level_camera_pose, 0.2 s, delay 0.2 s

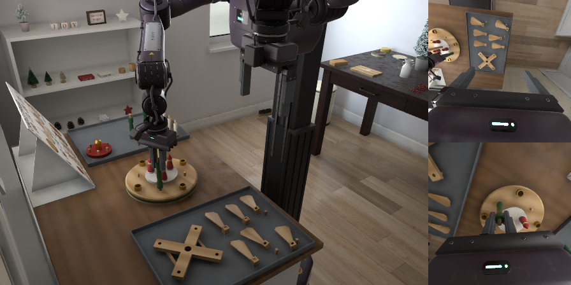R -157 622 937, 0 100 0, -90 0 43, 19. L 106 293 687, 0 100 0, 56 0 -83, 110. Base. Camera 747, 1 50 87, 100 -2 0
R461655484500600500410500543019 L526573422500600500556500417110 B500500500

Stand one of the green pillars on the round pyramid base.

R461658484500600500410500543000
